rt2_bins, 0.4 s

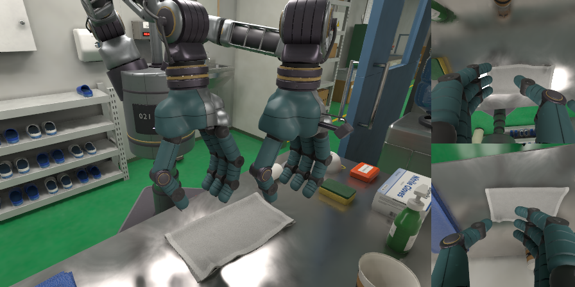R 738 306 160, 10 8 -99, -63 78 0, 58, tips 0 -45 232, 37 43 234, 0 42 234, -37 42 235. L 697 505 159, 2 1 -100, 62 -78 1, 58, tips 0 44 232, 37 -42 234, 0 -42 235, -37 -43 235. Camera 1198 377 493, -91 -7 -42, -8 100 1

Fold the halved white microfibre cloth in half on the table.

0 62 145 132 128 128 128 181 128 128 128 128 128 128 128 128 128 128 128 128 160 83 133 115 144 127 182 128 128 128 128 128 128 128 128 128 128 128 128
